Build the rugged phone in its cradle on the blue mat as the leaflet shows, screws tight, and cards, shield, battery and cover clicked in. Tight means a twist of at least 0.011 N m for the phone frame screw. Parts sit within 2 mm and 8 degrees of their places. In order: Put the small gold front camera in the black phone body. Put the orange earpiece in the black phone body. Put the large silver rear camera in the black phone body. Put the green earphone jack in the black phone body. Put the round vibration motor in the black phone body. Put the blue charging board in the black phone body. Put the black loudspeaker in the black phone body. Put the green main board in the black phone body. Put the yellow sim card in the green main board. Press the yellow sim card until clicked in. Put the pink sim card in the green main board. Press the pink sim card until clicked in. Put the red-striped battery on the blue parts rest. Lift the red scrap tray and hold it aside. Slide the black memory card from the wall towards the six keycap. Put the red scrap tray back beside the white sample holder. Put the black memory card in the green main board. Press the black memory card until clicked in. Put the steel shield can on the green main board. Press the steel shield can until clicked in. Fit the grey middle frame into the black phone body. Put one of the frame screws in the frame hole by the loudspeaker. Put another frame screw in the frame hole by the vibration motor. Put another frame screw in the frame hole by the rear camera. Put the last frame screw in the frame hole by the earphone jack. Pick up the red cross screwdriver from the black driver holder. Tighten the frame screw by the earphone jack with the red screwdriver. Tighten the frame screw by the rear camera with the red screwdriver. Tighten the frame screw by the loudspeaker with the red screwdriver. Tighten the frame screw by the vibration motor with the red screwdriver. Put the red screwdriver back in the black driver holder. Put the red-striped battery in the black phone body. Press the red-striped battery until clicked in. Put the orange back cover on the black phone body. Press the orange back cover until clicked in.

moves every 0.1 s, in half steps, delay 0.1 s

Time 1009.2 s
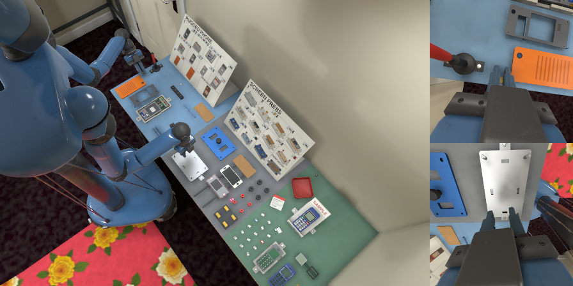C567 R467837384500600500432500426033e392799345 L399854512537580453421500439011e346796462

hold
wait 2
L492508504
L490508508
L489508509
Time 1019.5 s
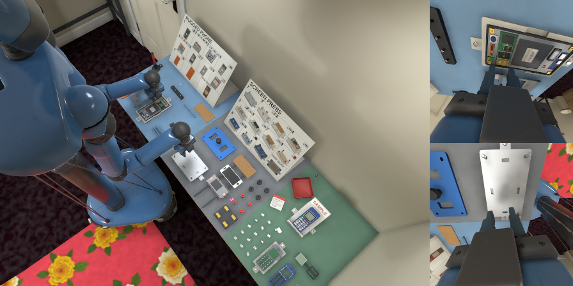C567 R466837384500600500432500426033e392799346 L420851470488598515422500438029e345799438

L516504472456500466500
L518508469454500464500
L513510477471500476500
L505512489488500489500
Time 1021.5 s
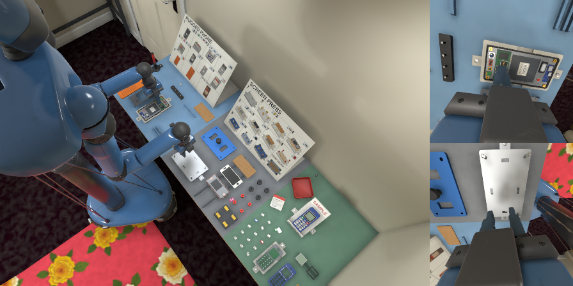C567 R466837384500600500432500426033e392799345 L425852464513598483421500438000e339800437

L499486494530500523500
L499490494522500514500
L498498496508500506500
hold
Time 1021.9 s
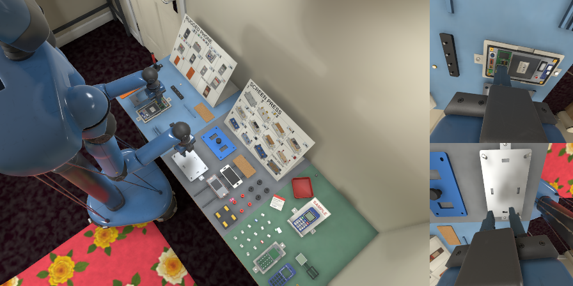C567 R467837384500600500432500426033e392799346 L425850463501600500421501439000e343800438

hold
hold
hold
L496502499
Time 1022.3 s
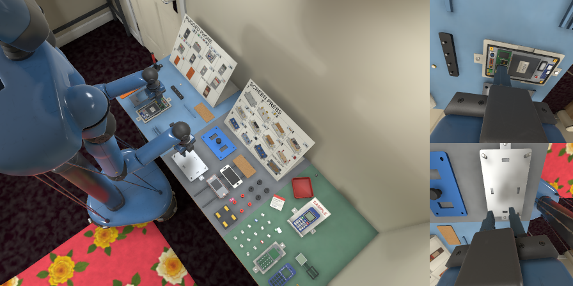C567 R466837384500600500432500426033e392799346 L425850464500600500421500438000e343800438

hold
hold
hold
hold
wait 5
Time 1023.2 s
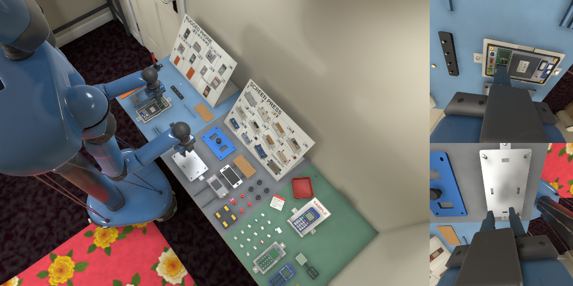C567 R466837384500600500432500426033e392799346 L425850464500600500421500438000e343800438

L498502496
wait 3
L496486499
L488474504500498500500
L466474518500490500500
L444480533500480500500
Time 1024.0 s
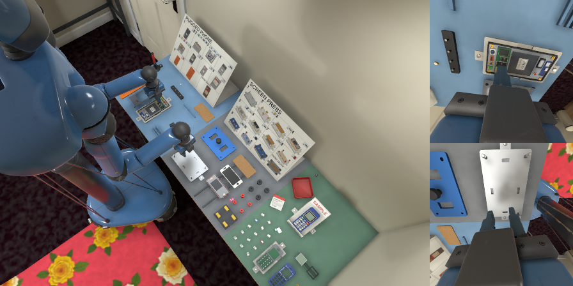C567 R467837384500600500432500426033e392799346 L424847465500600500422500438000e343800438

L429484544500474500500
L418486551500472500500
L414486553501470503500
L416486554501470503500
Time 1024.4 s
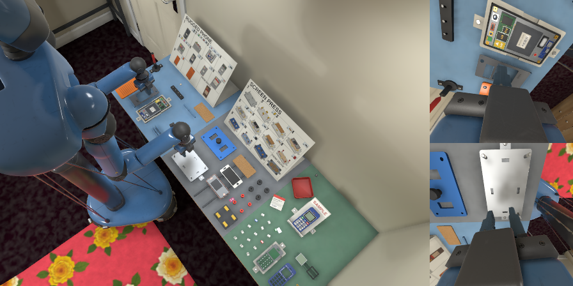C567 R466837384500600500432500426033e392799346 L409842474501600500434500425000e334800435

L419486552500470500500
L424488548500470500500
L436490539502472501500
L449492529502476501500
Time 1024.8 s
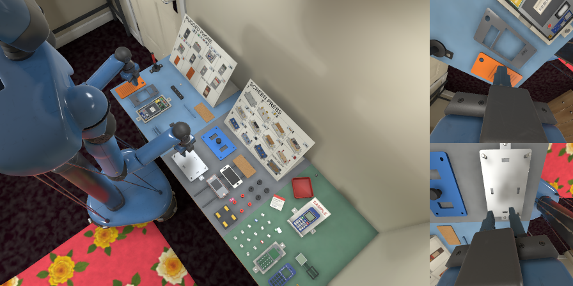C567 R467837384500600500432500426033e392799346 L392838485501600499453500412000e329799429

L465498520502486501500
L479500513
L489502505
L494502501
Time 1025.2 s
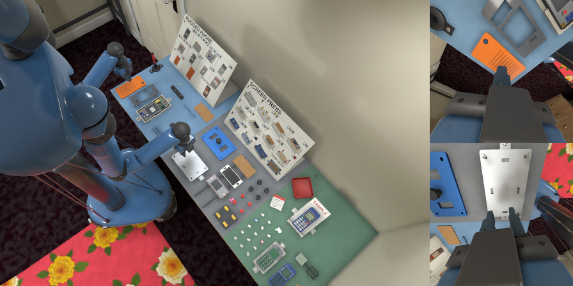C567 R466837384500600500432500426033e392799346 L384837490500600500464500407000e329799427

hold
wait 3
L497504501
hold
hold
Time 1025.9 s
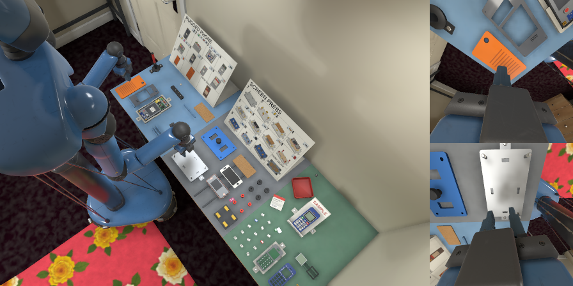C567 R466837384500600500432500426033e392799346 L384837491500600500464500407000e329799427

hold
B497502500
B490509500
B482517500
B478521500
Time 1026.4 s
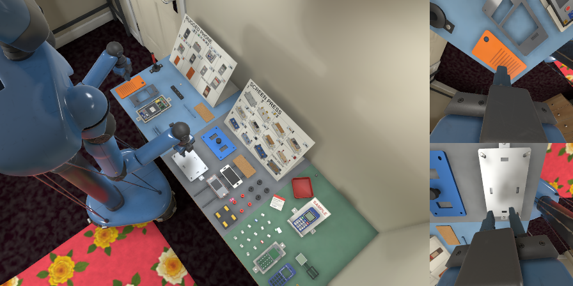C567 R465837384500600500432500426033e390799346 L382837491499600500464500407000e327799428

B479518500
B487511500
hold
hold
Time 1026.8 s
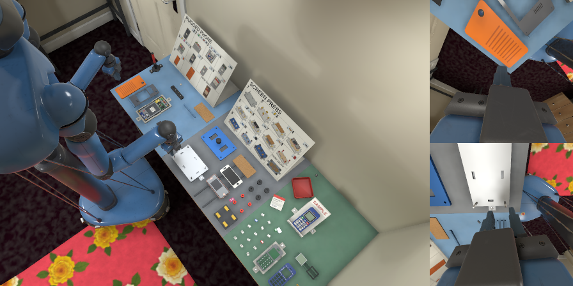C567 R451836385501600500432501426033e379799346 L368837492501600500464500407000e316799428

hold
hold
hold
hold
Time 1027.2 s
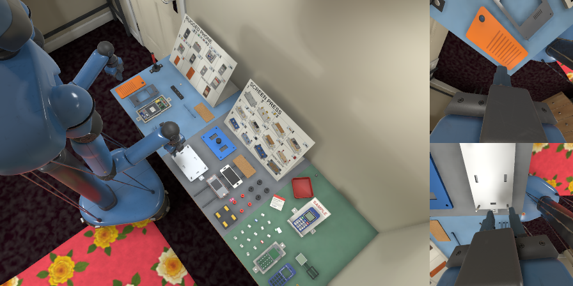C567 R455838385500600500432500426033e380799346 L372837492499600500463500407000e317799428

hold
hold
hold
hold
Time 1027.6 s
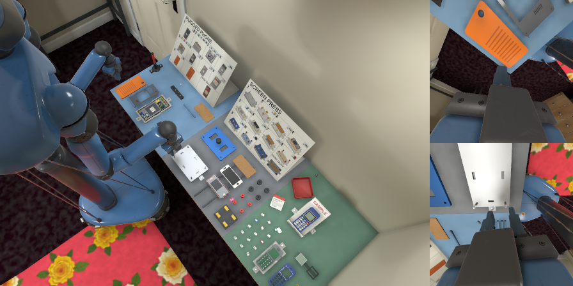C567 R453836385501600500432500426033e379799346 L370837492500600500464500407000e316799428

R504498493498496499472 L498498499
R510498485496490495500 L494498498
R525500473494482491500
R542504463492474490500
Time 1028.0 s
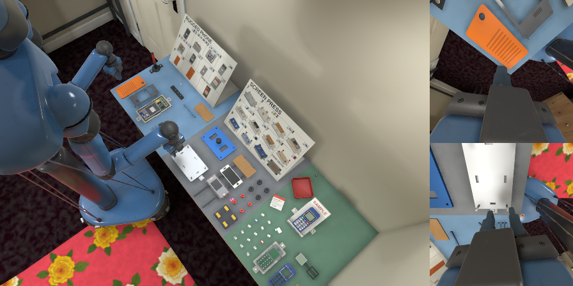C567 R455836384502600499435500424033e380799347 L371836492500600500464500407000e316799429

R559504451492468487500
R576504440491466484500
R583504433491466484500
R587504431492464483500
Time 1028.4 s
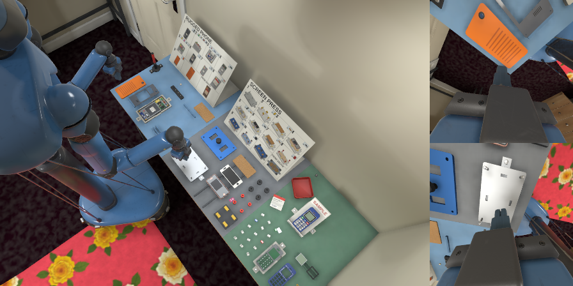C567 R468837374512599494454500411001e383800349 L371836492500600500464500407000e316799429

R587502431493464481500
R587502431495464482500
R589502432495466482500
R589502432498466482500
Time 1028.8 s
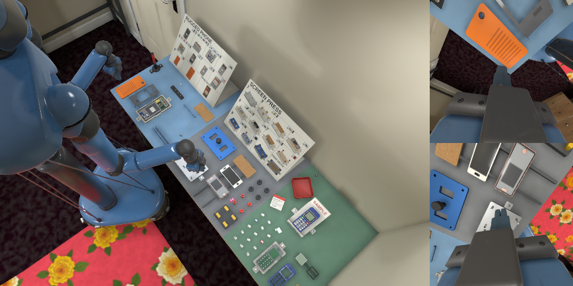C567 R488837360526596495480500402001e391800352 L371836492500600500464500407000e316799429

R589502432499464480500
R588502434501464481500
R587502435501466481500
R584508436502466482500
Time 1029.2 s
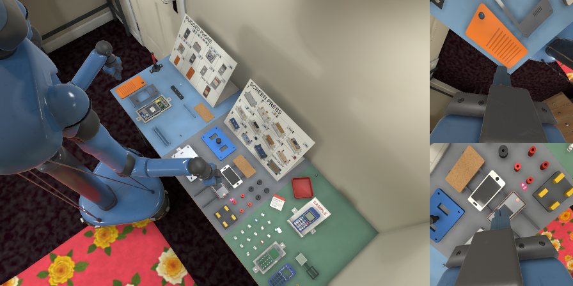C567 R508837346539592503508500400001e402799350 L371836492500600500464500407000e316799429

R577524443504468483500
R563540453503472485500
R536552471502482489500
R512552489502490494500
